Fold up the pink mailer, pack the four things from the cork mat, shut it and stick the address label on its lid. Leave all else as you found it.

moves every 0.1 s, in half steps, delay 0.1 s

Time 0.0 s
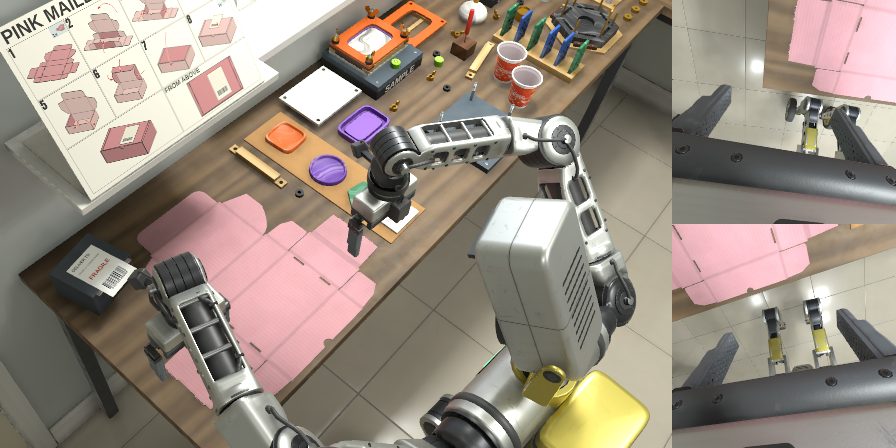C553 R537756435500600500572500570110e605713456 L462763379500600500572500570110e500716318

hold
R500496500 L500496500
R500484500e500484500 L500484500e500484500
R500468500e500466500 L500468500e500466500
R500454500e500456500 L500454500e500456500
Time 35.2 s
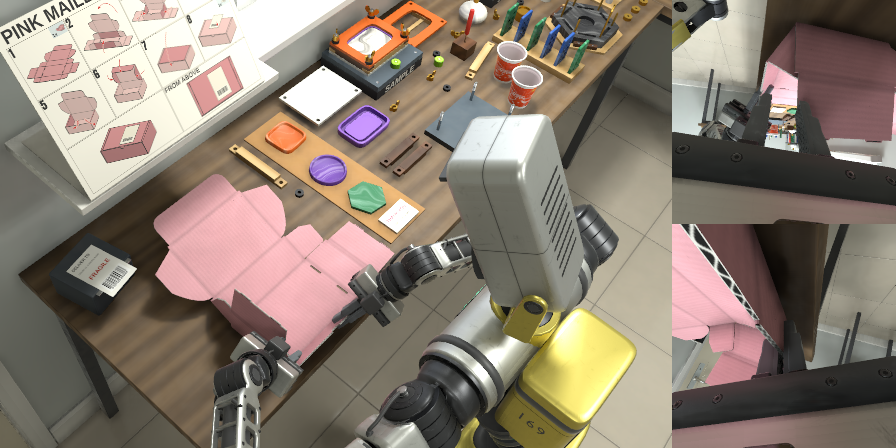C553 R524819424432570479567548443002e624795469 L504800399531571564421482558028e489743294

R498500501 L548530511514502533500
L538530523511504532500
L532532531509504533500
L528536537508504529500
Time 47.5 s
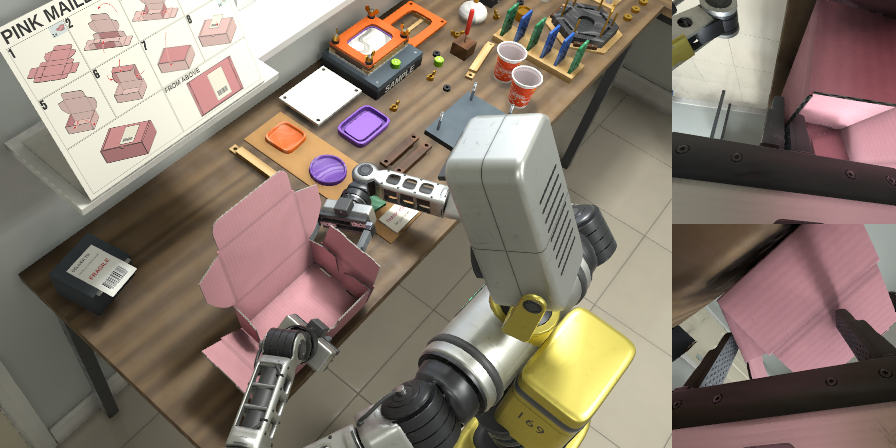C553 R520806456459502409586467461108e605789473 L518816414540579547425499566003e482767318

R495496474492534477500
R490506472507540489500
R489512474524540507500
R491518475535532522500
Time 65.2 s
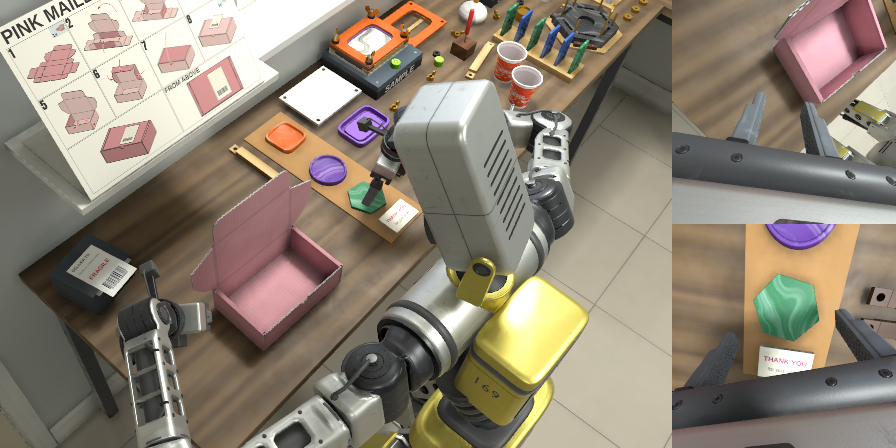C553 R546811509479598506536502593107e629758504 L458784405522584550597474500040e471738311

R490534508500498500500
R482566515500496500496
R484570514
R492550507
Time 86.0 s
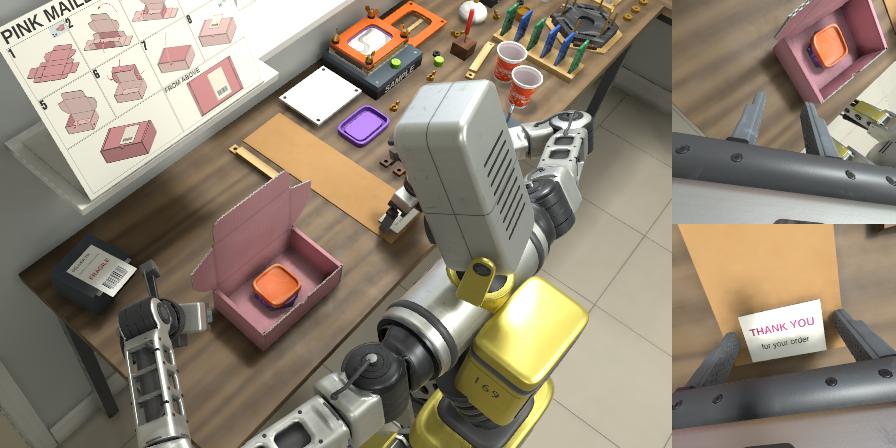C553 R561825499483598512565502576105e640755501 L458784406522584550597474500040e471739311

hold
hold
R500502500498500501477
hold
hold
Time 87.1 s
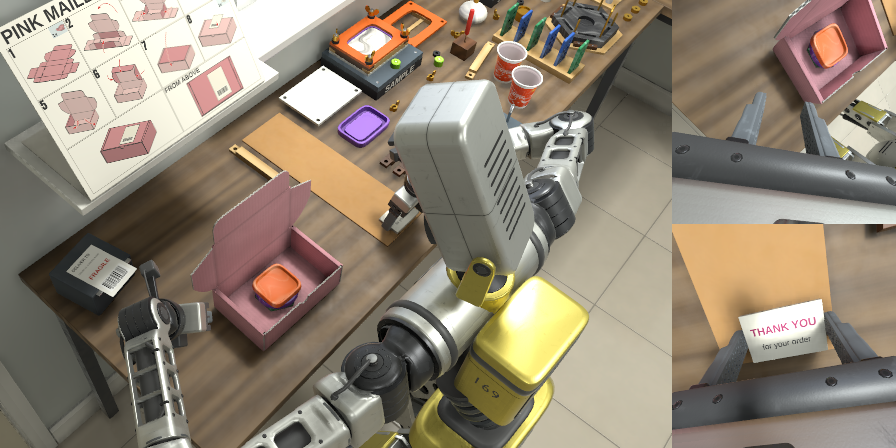C553 R561825499483598513565501576084e640754501 L458784406522584550597474500040e471739311

R479416478
R451416458500502500500
R421442439
R402458431500502500500
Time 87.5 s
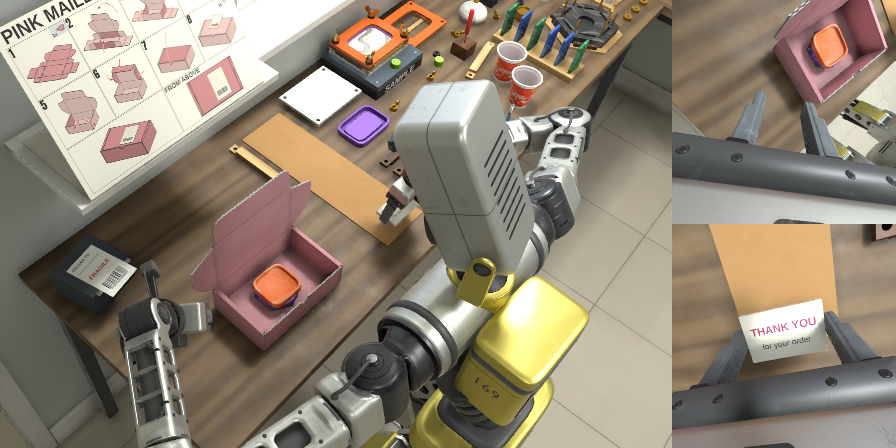C553 R554811492483598512566502575084e630758505 L458784405522584550597474500040e471739311

R399462429500502500500e357542516
R400468427500502500500e353528503
R400474425500502500500e354522490
R399484423e359510477
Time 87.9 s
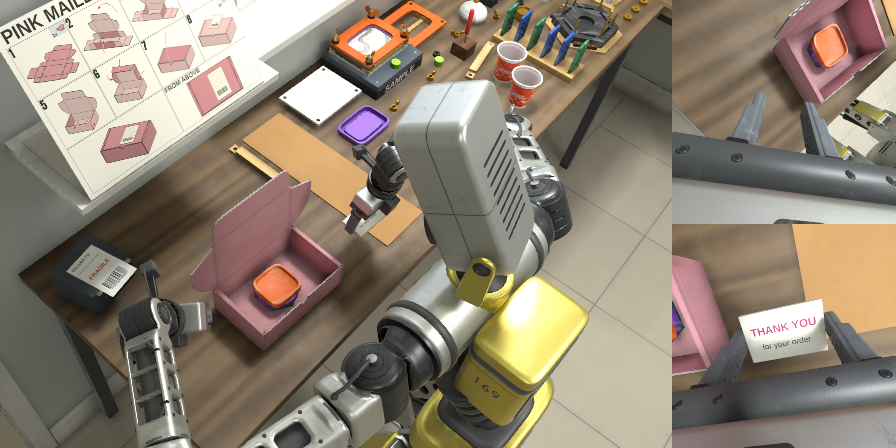C553 R533803477483598513567502574084e599765505 L458784406522584550597474500040e471738311

R398490421e365490471
R398494421e374488460
R398498421e382494446
R398502421
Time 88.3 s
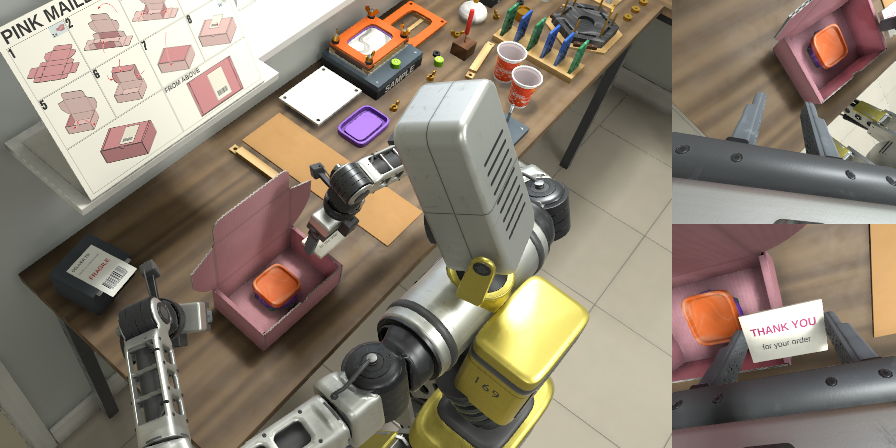C553 R511801460484598513567501574084e571763496 L458784406522584550597474500040e471739311

R404510426
R430542446
R462572471
R486572490
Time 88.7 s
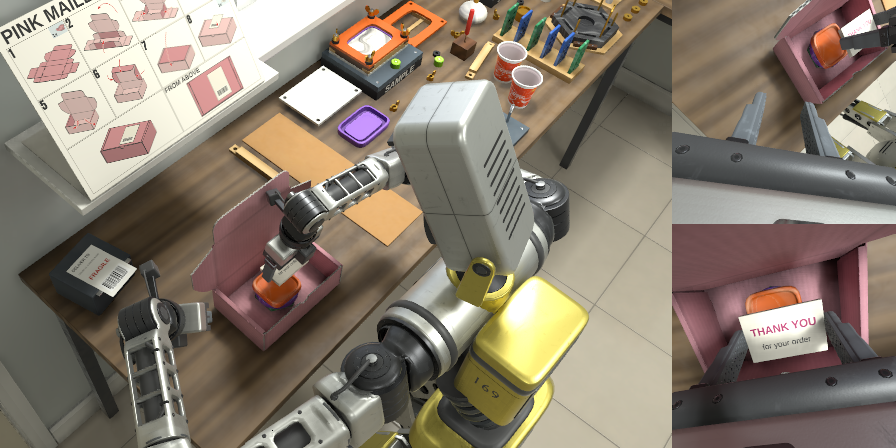C553 R494807447484598513567501574084e558766484 L458784405522584550597474500040e471739311

R495550498499500503517
R500524500
hold
hold
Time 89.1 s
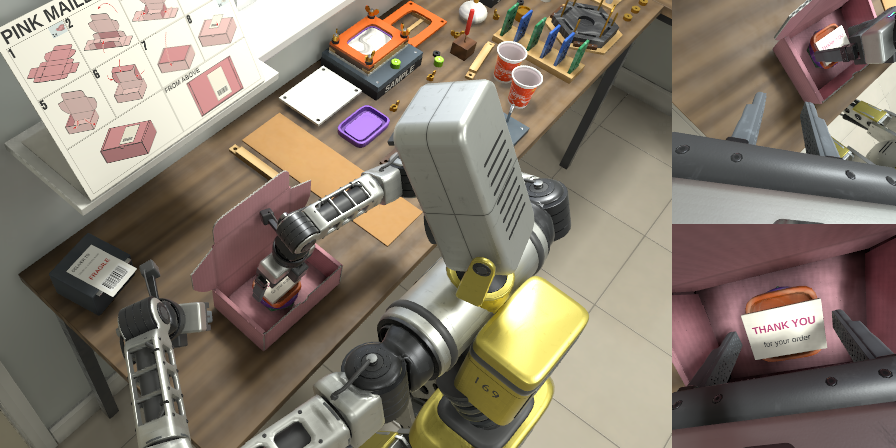C553 R493816446483598513567502574101e559769483 L458784406522584550597474500040e471739311

R500490500
R504442499e488470508
R505396496
R506418498
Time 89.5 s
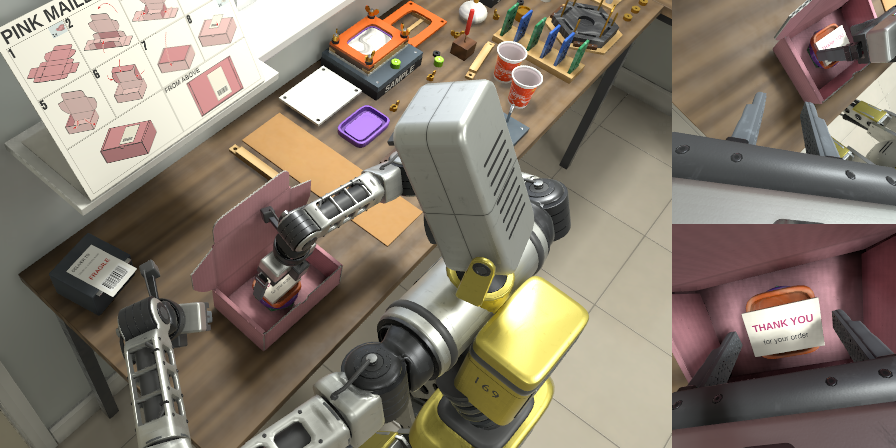C553 R493808446483598513567502574101e557764485 L458784406522584550597474500040e471739311

R504470499
R500498500
hold
B499500500
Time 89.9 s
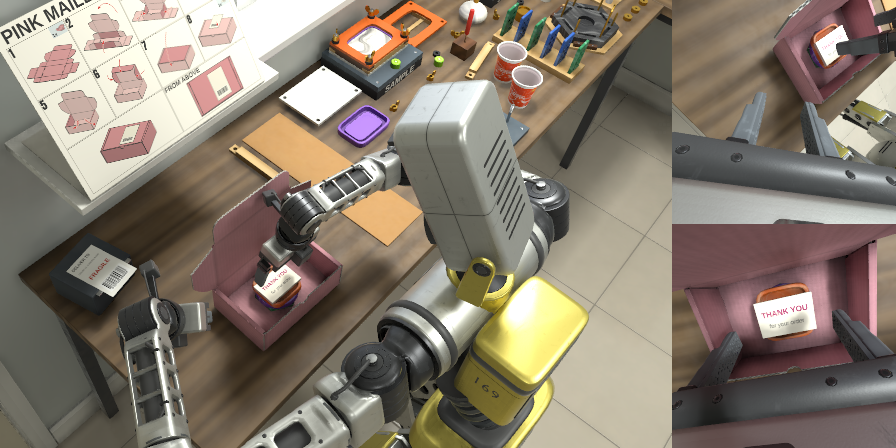C553 R494801445483598513567502574101e556762485 L458784406522584550597474500040e471739311

B490500500
B475500500
B461500500
B454500500
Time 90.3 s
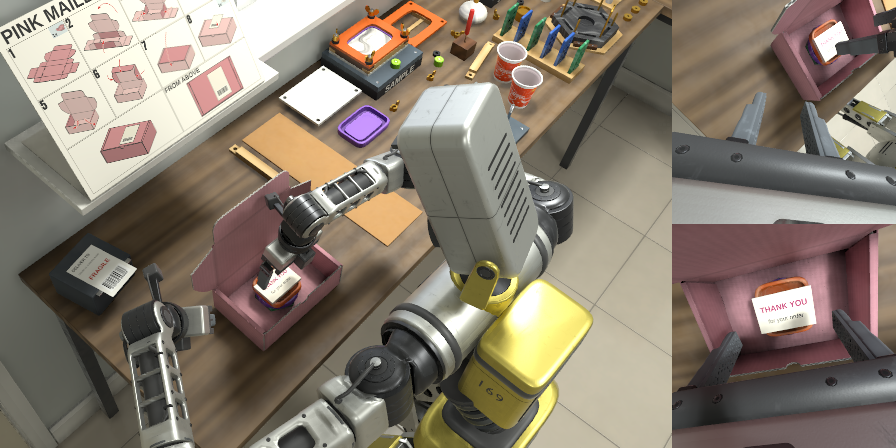C553 R498801441483598513567502574101e563762479 L463784401523584550597474500040e478739305

B457500500
B469500500
B486500500
hold
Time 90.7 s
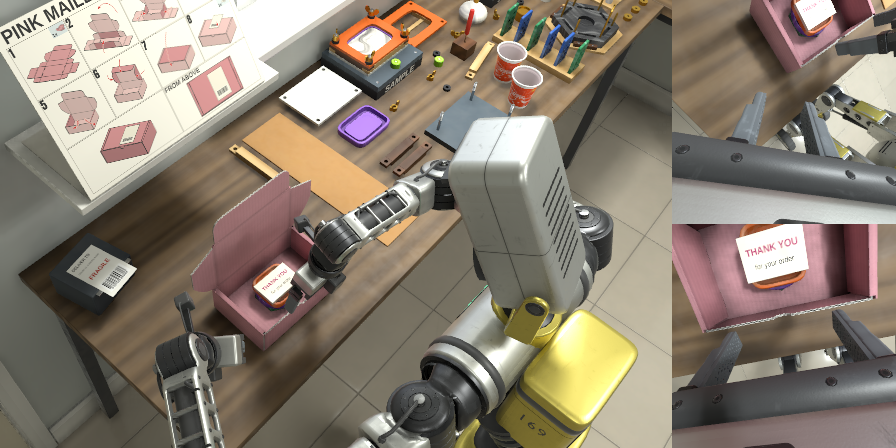C553 R511800430483598513567502574101e573762470 L475784390522584550597475500040e488739295

hold
hold
hold
hold
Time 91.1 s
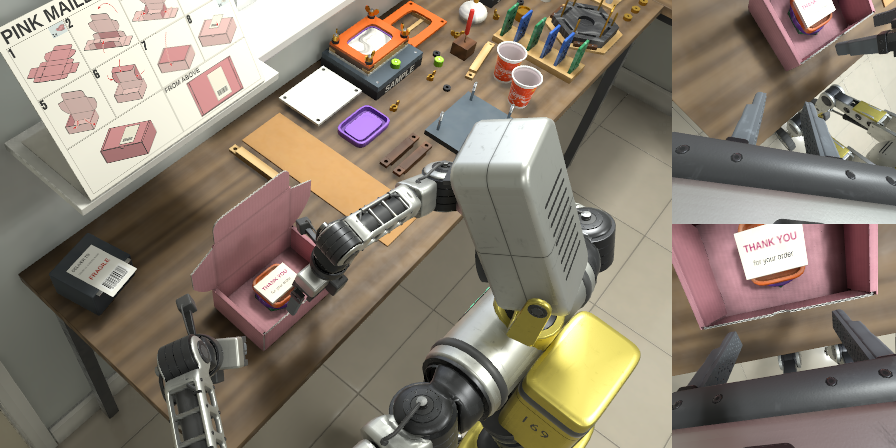C553 R510801430483598513567502574101e572762470 L475784390522584550597474500040e488739296

hold
R509470537500472500500 L486496520507512502500
R518440576500442500460 L472494542514522504500
R521426596503430501460 L465492552516526503500
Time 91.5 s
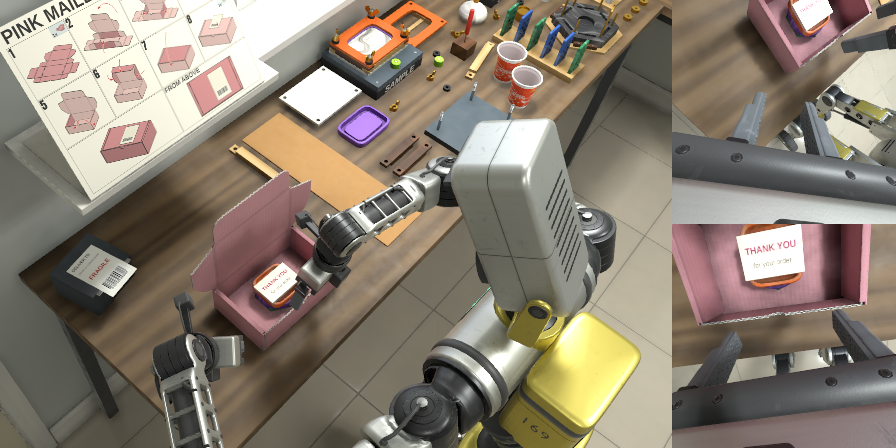C553 R512795438481598509551502586080e577759476 L472783394525582552597476491040e485740299

R522428592503430501460 L465492551517526505500
R519428591503430503500 L464492549519526506500
R517430591504430505500 L467492550519526506500
R508442588504430505500 L467492550519526506500
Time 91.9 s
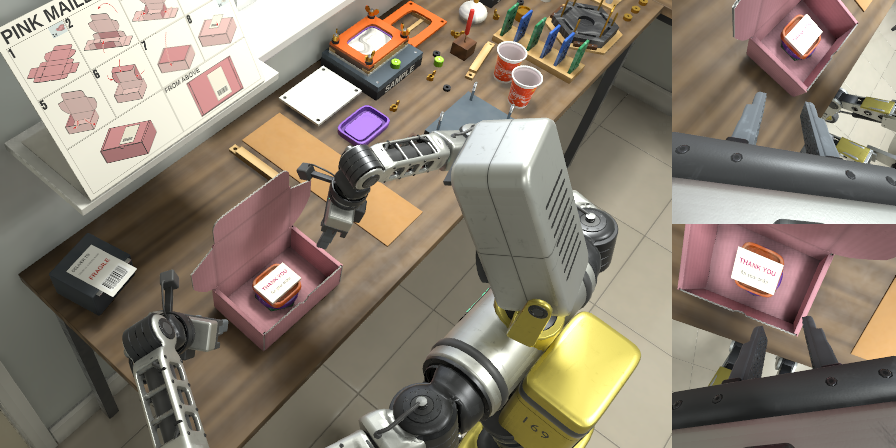C553 R516779458476597500502501600040e591750488 L464782405533576556593482469040e479744310

R493454583503430503500 L465492551519524506500
R474472577503430501500 L465494551519524506500
R462484573500430500500 L465492551522524507500
R454494569498430501500 L466492548522522507500e488508562
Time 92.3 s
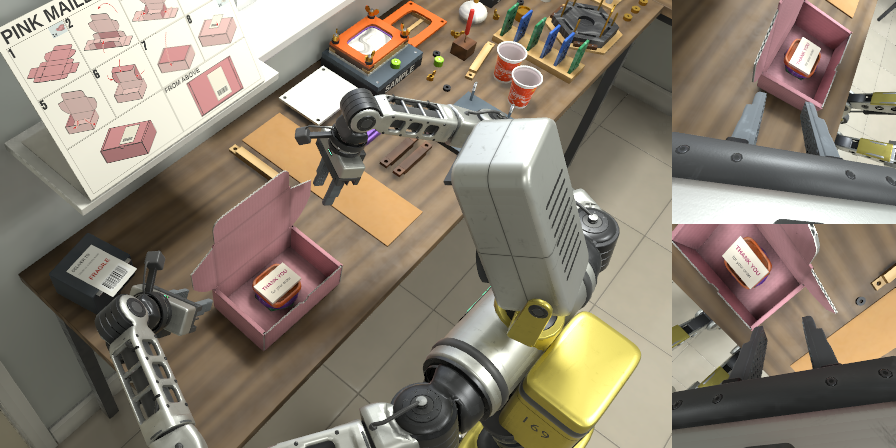C553 R512772474477597488453500588040e591745489 L457780416541569560587492451040e475748324

R454496563499434503500 L469492545520520508500e490502561
R470498540499456503500 L481496530513512506500
R488500515501482502500 L493498511505504502500
L498500501
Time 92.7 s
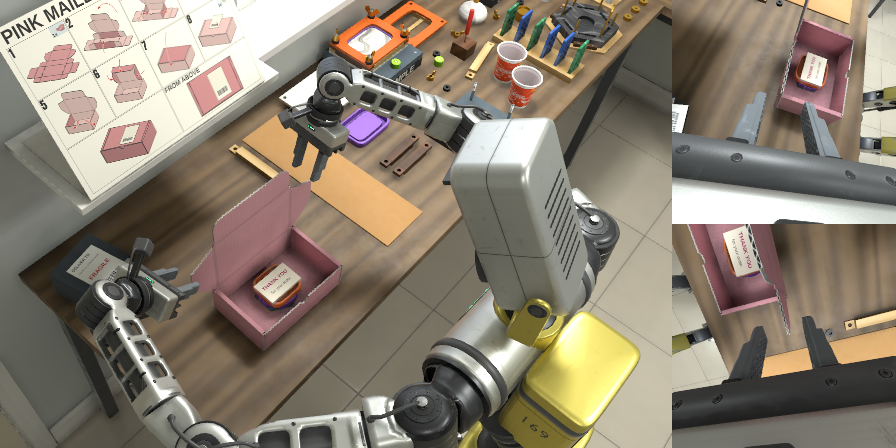C553 R505772483481596479428501569040e584741485 L452779422545564562581500442040e474748332

hold
hold
hold
hold
R497520497499498498500 L509512514
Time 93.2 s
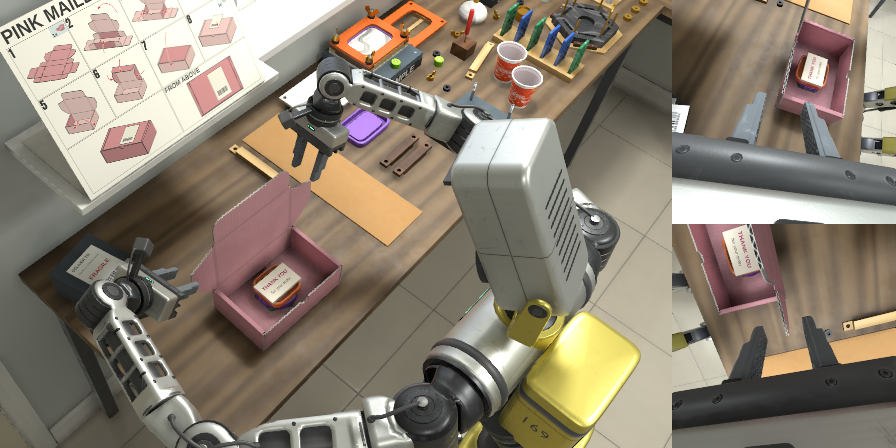C553 R505772483481596480428500569040e584741485 L452779422544564562582500442040e474748332

R494540496499496498500 L517524526499502498500
R494542494 L519528529
R494532494498498501500 L515522524
R495526493 L515518520
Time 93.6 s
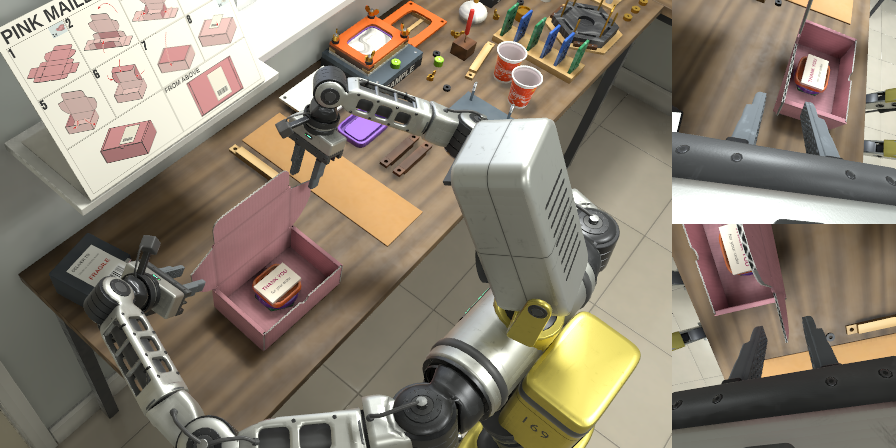C553 R504779482482596479426501568040e583745484 L455783427545564562581499441040e474751336

R496524495 L514516516
R497516497 L508510510
R499504496502504499460 L503504501500496500460
R504500492502530499500 L507502495498472501500
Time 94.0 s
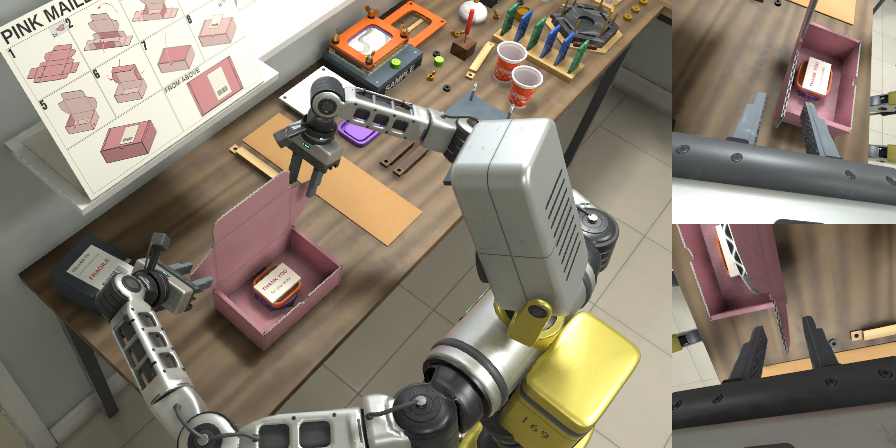C553 R503783481482596479426501568040e583747484 L458786430545564562581499442035e474752336

R511500488502558499500e529506517 L518500490497448503500
R512500485503570501500 L523500488499438503500
R509500484501568502500 L525502491499438503500
R505500485500564500500 L522502496498440501500
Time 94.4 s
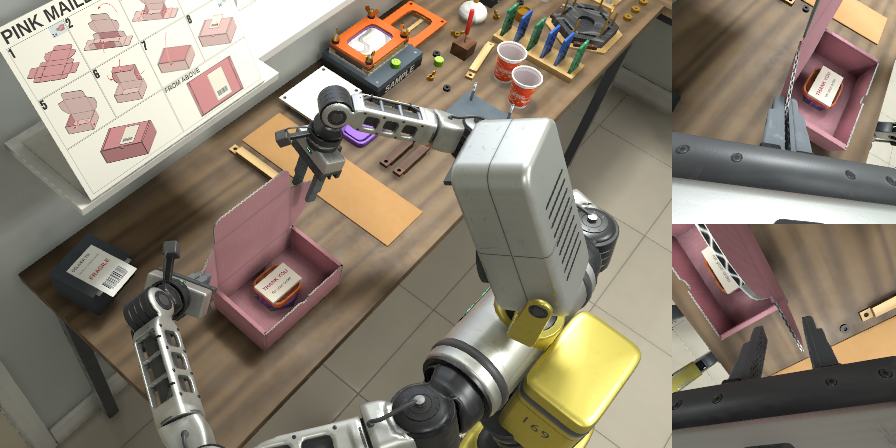C553 R505783479475596489459499591032e589749487 L461786428520565574597500475002e477749319

R503500484498560501500 L523502498498444501500
R502500487500558500500 L521502499498450501500
R502500487501558502500 L522504501497452499500e502516499
R501500485501560504500 L523504505500448500500e501538515
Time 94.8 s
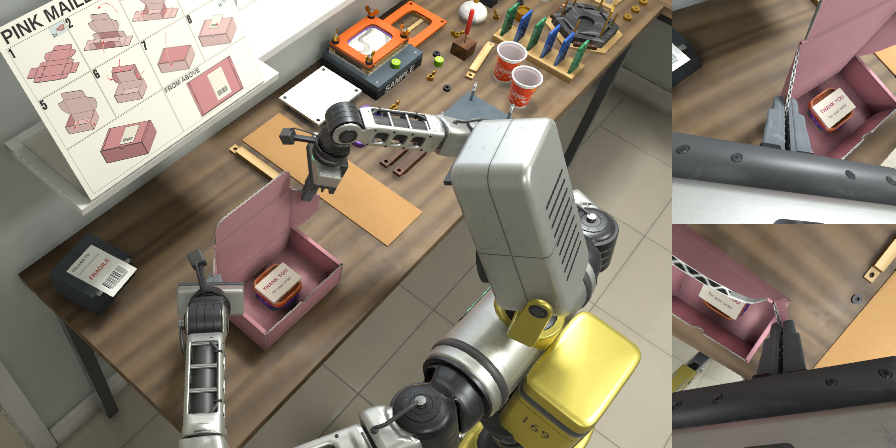C553 R506783475472596501501499600002e589750487 L466786427489564576599501514002e478748314

R500502483502562506500 L525506504501442502500
R501502478503568509500 L525508506506438504500
R502504474507574514500 L528512507513434508500
R507508470512568521500e491510493 L530516502521440512500
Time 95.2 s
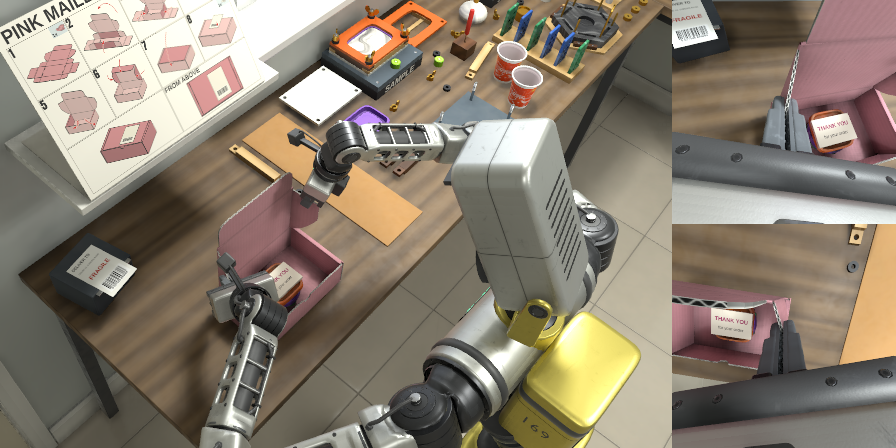C553 R506783471471594517547498588002e587752485 L471786428455560567584502555002e478759324

R513514472516544528500e508520499 L528522495527458518500
R520520474522522533500e520526503 L523528488529478524500
R523524475526510533500 L520532485529488528500
R523526475528504532500 L517534483530494530500
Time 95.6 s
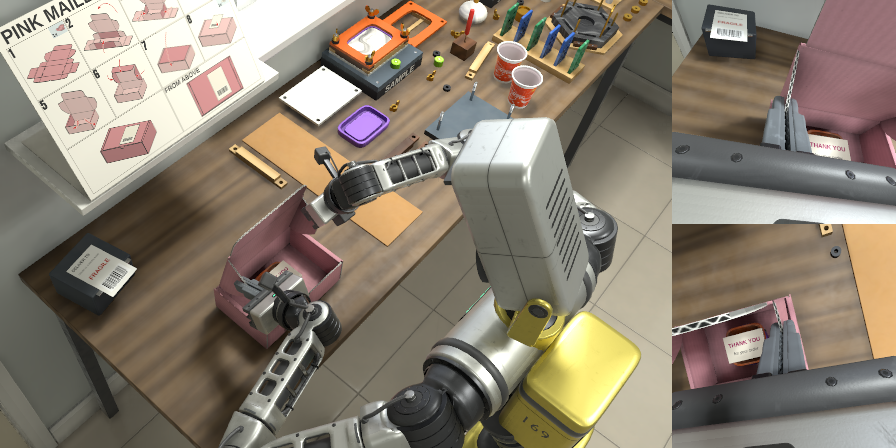C553 R510786466459582539570501571002e590757485 L477790427430536562566499575002e483772328

R524528477530500532500 L517536483530498530500
R519524481523500524500 L514532485521502524500e520526485
R509512490513500512500 L507520491511502513500
hold
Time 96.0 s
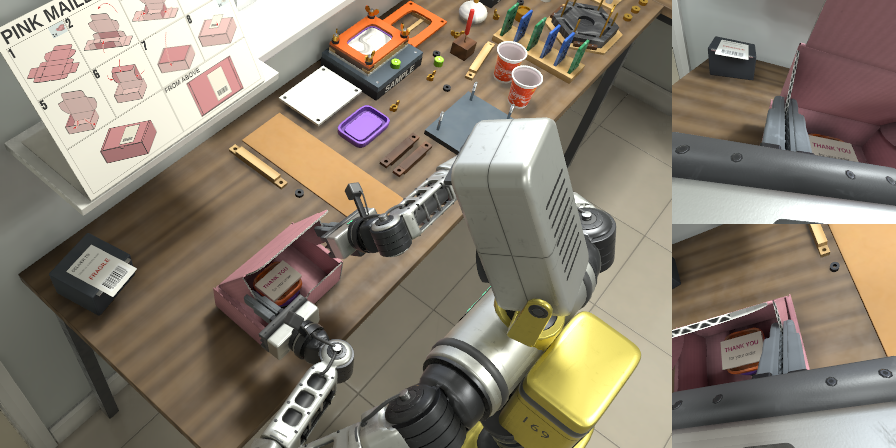C553 R514791461444563554571502571002e593763485 L480796424425508566566498575002e487778325

hold
R498500501
hold
R498500501499500498514
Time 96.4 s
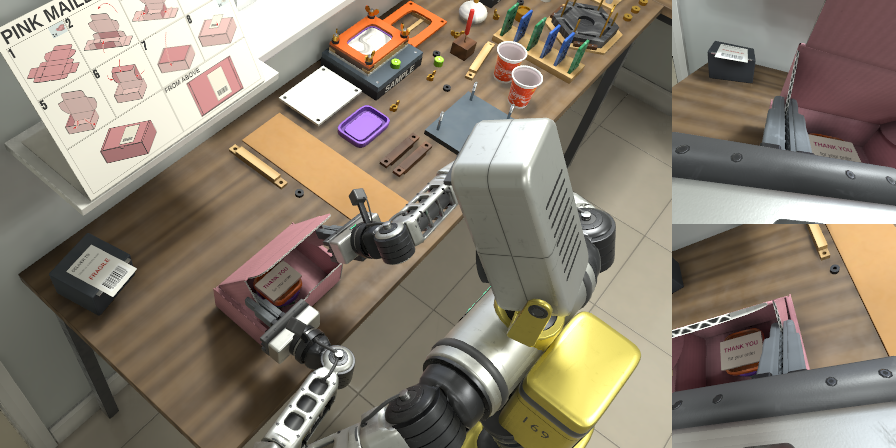C553 R514792461444563554570502571002e593763485 L481796424425508566566498575002e487778325

hold
R500500500
hold
R511486490501496497500
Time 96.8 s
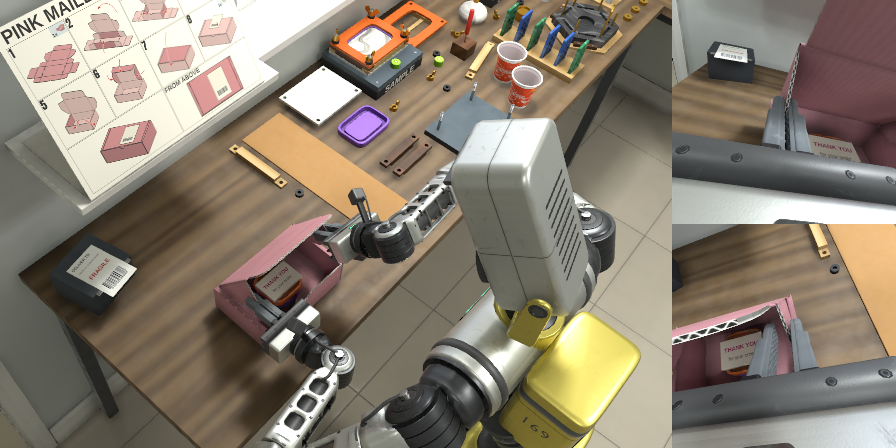C553 R514792461444563554570502571016e593763485 L481796424425507566566498575002e487778325

R534460471506490492500
R548444466514478480540e494458513
R540450482527458461540
R530462500537442447540
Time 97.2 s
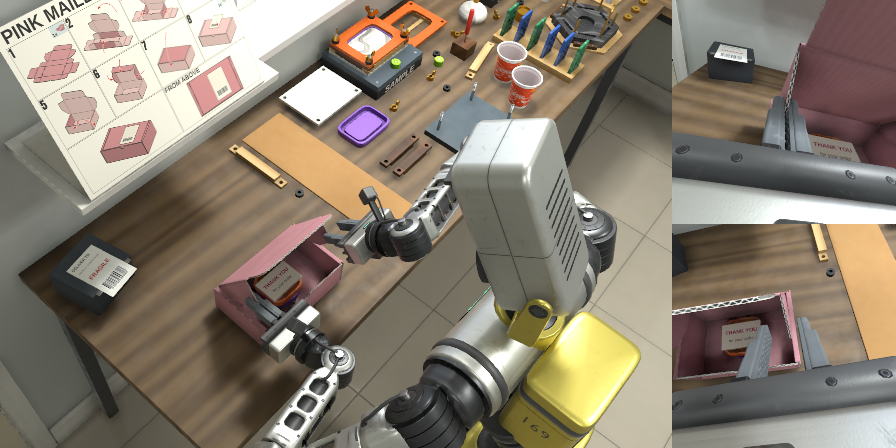C553 R522782456445566551556484581056e593755487 L481796424426507566566498575002e487778325

R522470509539434442524
R520472514538432444500
R516474516535432448500
R516474516535430449500
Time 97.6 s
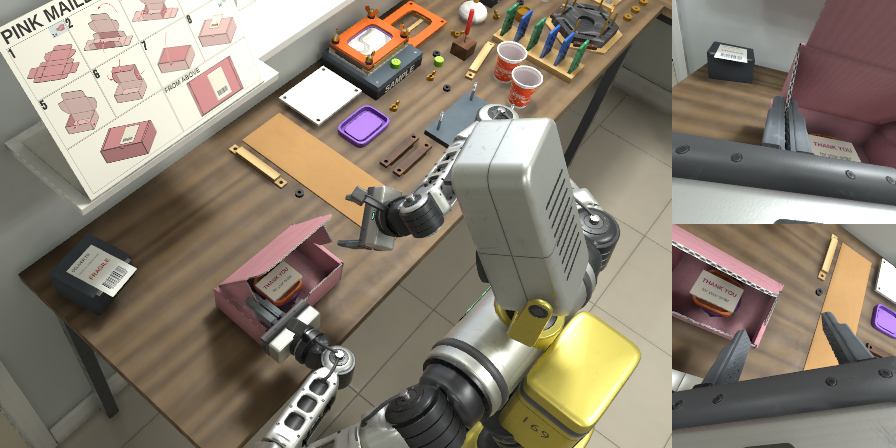C553 R526776459449574544499448586080e597741492 L481796424426507566566498575002e488778325

R517474513533426450500
R517474513532424453500e537446510
R515474514531422455500
R509472514527422457500
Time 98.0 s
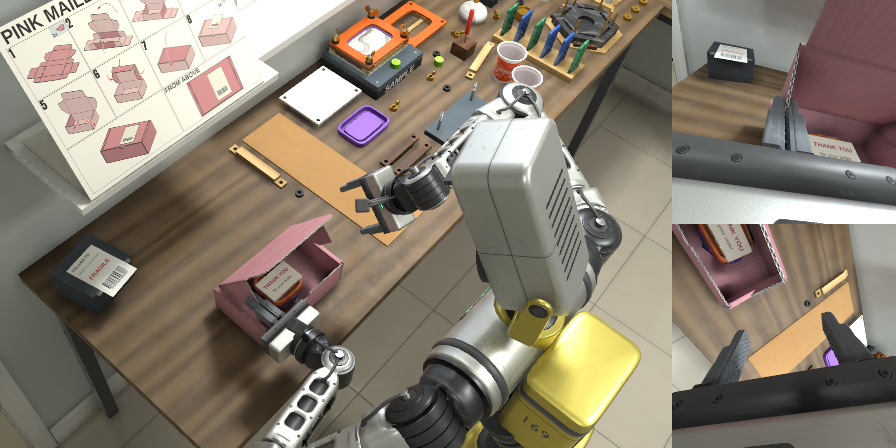C553 R530770462454581536439442554080e605730494 L481796424426507566566498575002e488778325

R496468512522422454500
R467468503507446459500
R426476490483496470500
R397484479469536477500
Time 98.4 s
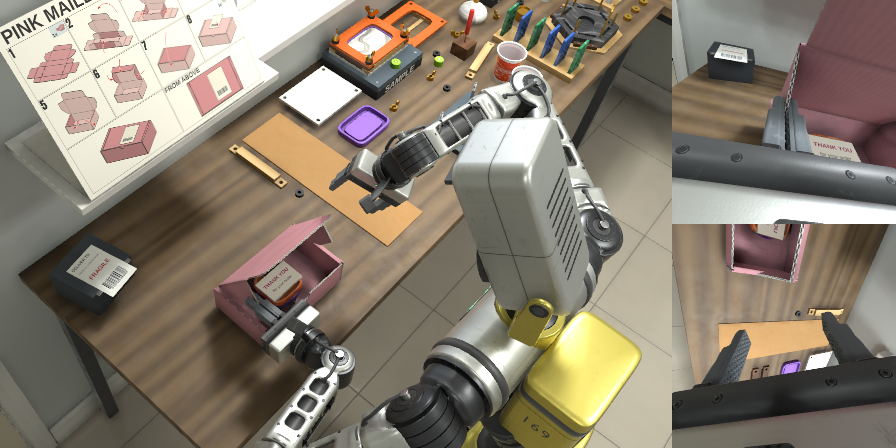C553 R523764462467591524412461527080e598723491 L481796424425507566566498575002e488778325

R387496468468552482500
R387506461474552486500
R389522448481542490500e386502411
R391538437488530496500e396508403
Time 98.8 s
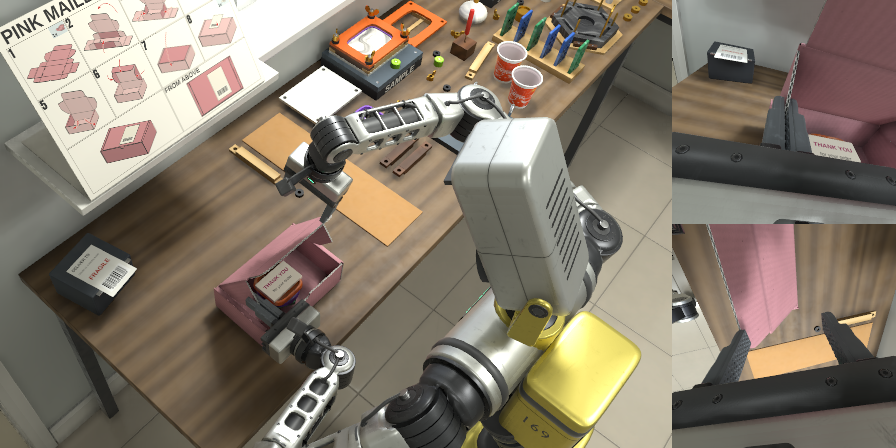C553 R499765454486598513423481561080e572723475 L481796424425507566566498575002e488778325

R429544442495516498500
R484544461497506499500
R515544478494502496500
R519550483490500489496
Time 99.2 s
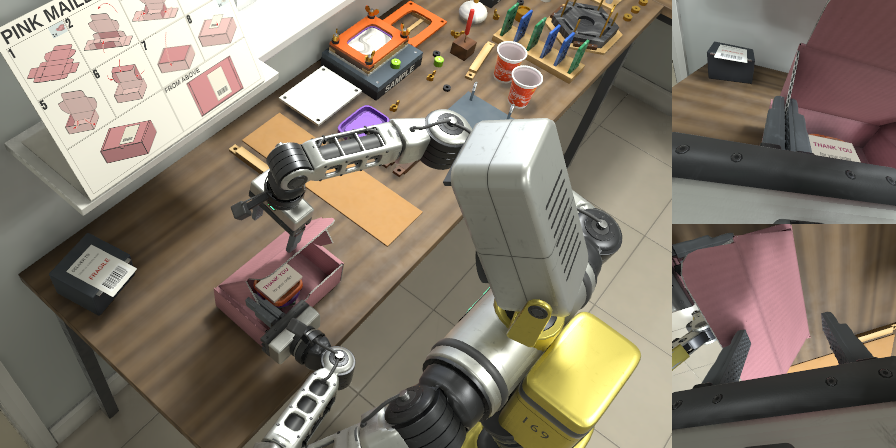C553 R492773444490599509428486568079e564727466 L481796424425506566566498575002e488779325

R518558485486500484500
R514560486484500484494 L498502501496500495500
R510560492479500478500
R502560499472500469492
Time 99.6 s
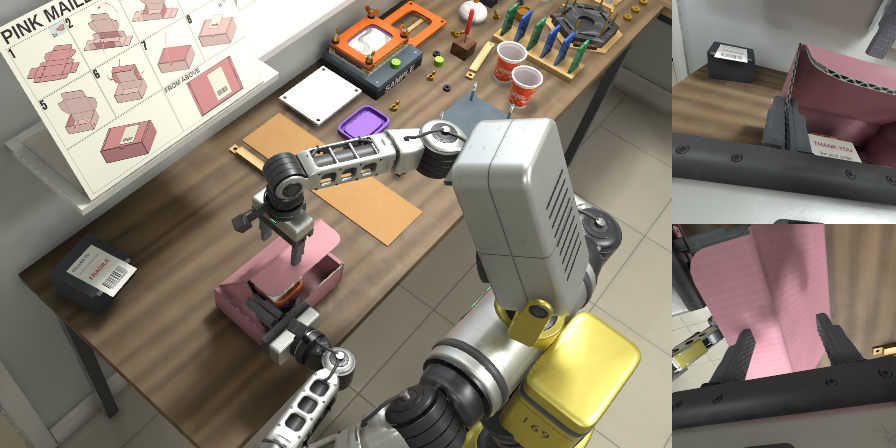C553 R495783442503600496427505568069e562734465 L481797423426507566566498575002e488779325

R501548502479500476500
R499528503490500491500
R501512502499500498500
hold
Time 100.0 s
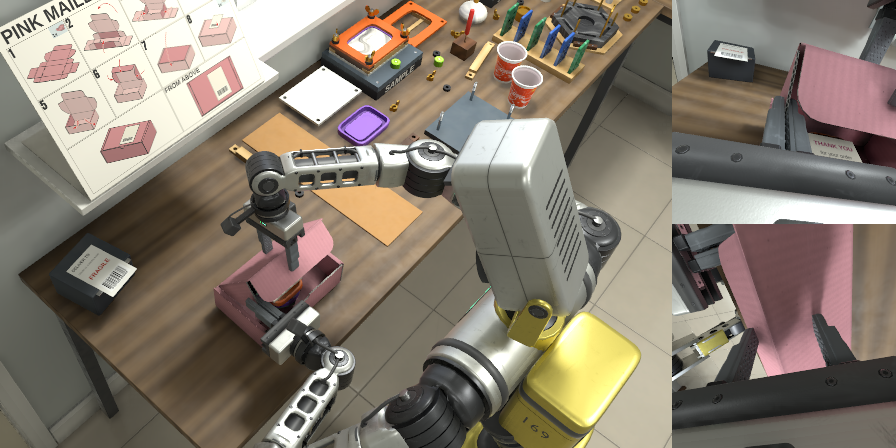C553 R495788441515598485428521566061e558738459 L481796423426508566566498575002e488778325

R499508504
hold
L498502501499500498514
hold
hold
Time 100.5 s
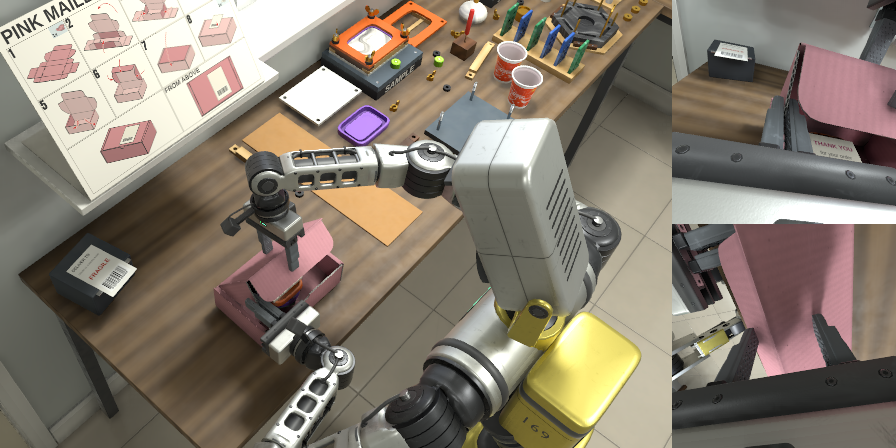C553 R495788441515598485428521566061e558738459 L481796423426509566566498575016e487778325

hold
L500500500
L521496480501498496500
L544494451502496489500
L524496443510496467500
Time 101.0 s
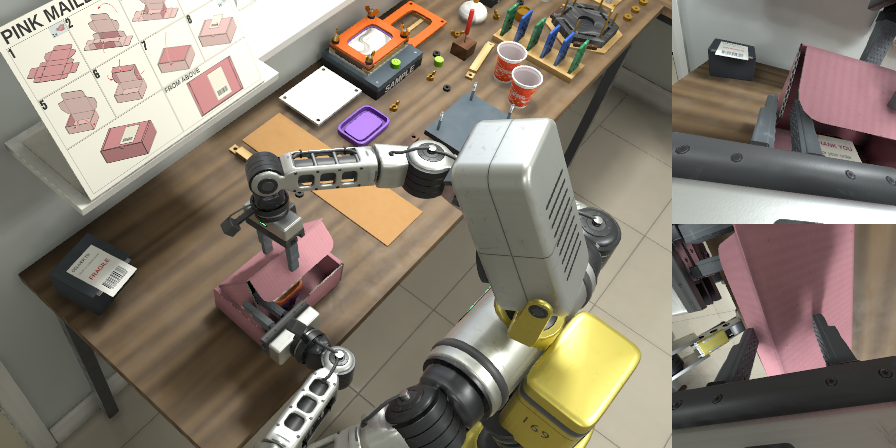C553 R495788441515598485428521566061e558738459 L484796421425510566566496575016e489779322

L473498454515498440500e485438433
L441500472517504422500e476398419
L434502481516510418500e485382414
L444508496509516429500e495402436
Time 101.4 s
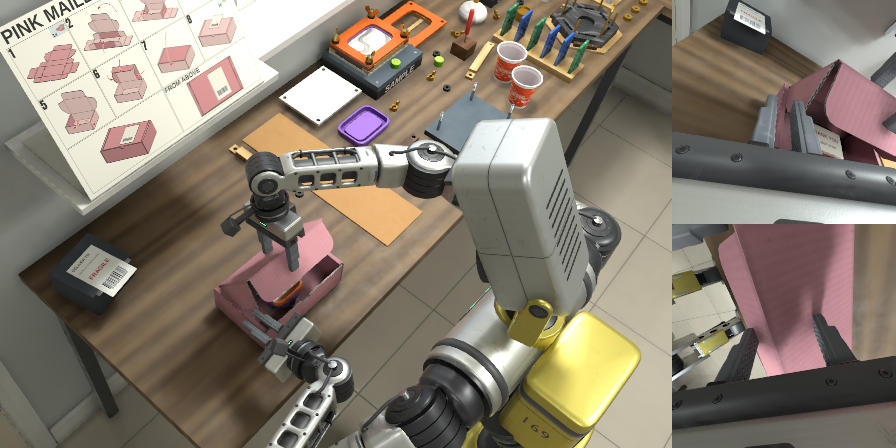C553 R495788441515598485428521566061e558738459 L478796412436535569557461572016e486761306

L455512511500520445500e496432470
L466516523496522457500e492458494
R499506504 L471516525495522461484
L475516526495522468500
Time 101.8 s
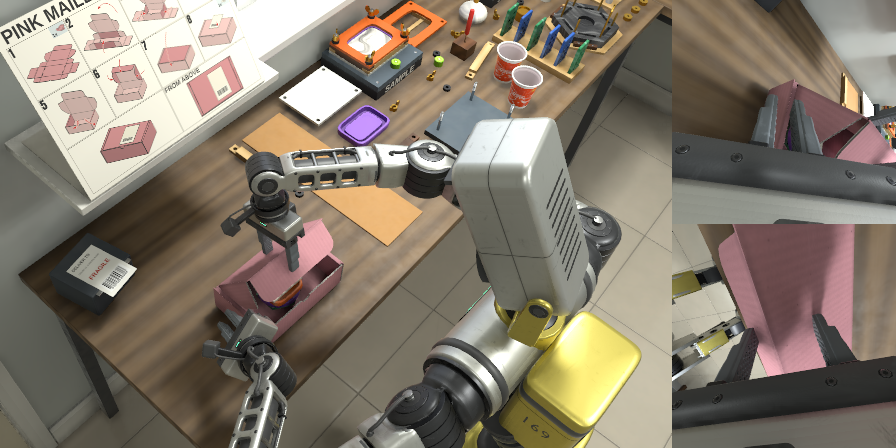C553 R495788441515598486428521566061e558738459 L469798414464554576547440565016e484750303

L480514526495520474500
L483514525495518479500
L483514525495518480500
L481514526495518480500
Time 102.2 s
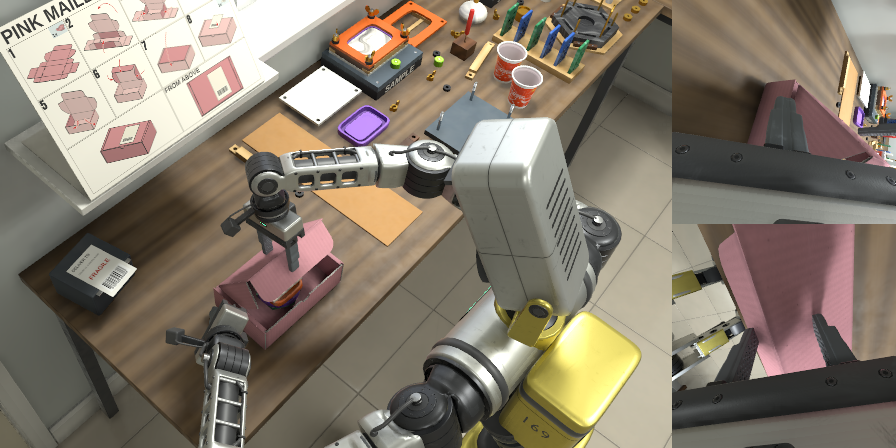C553 R495788441515598486428521566061e558738459 L464801420485562577544434561000e481748309

L481514526495518480500
L479516531495524479500
L477520536498530475500
L477520542499534473500
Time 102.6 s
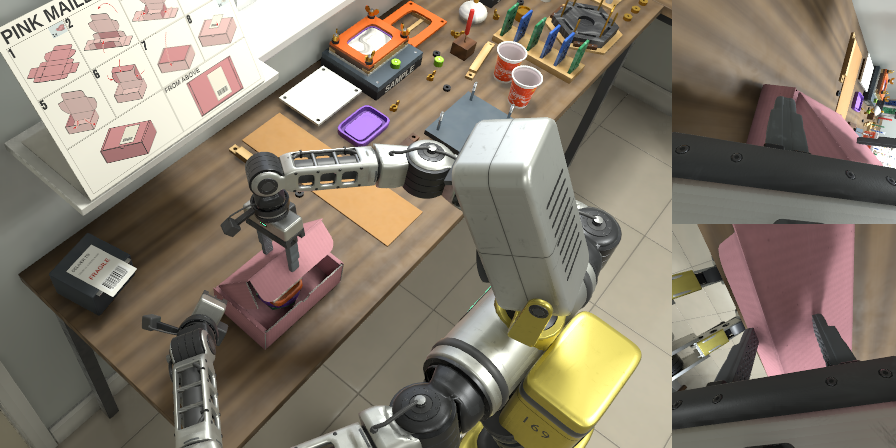C553 R495788441515598486428521566061e558738459 L459804426507565576543429557000e477751320

L477520542498534471500
L490522550500532475500
L509530556501530478500
L521532560500526481500
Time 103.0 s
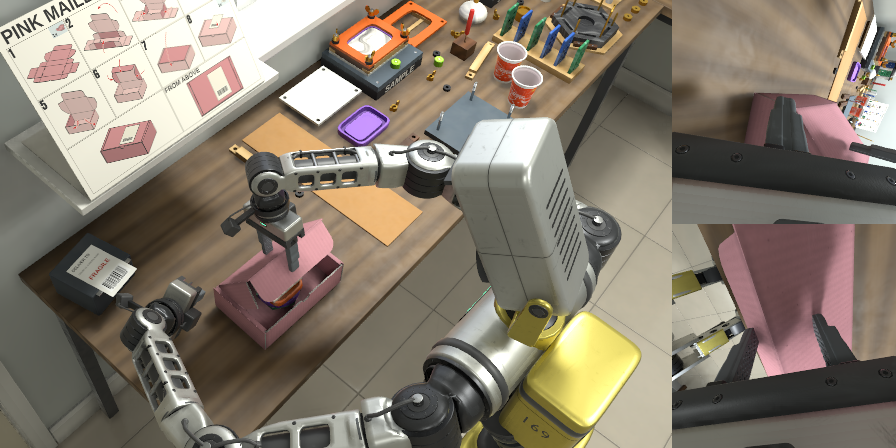C553 R495788441515598486428521566061e558738459 L456809436537560570541421546000e477760343

L540534566497522484500
L559536571496516489500
R501516504506500504500 L565532552497510492500
R504528501509500507503 L556522521498506494500
